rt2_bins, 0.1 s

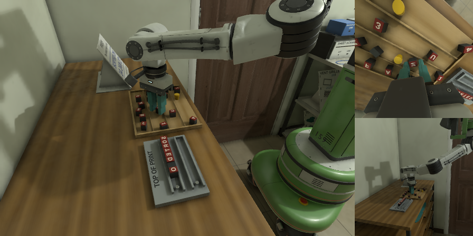R 823 55 32, 0 0 -100, -71 70 0, 26. Base. Camera 863 634 412, -15 -79 -59, -98 18 0

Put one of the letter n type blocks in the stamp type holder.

0 128 128 128 128 128 128 255 128 128 128
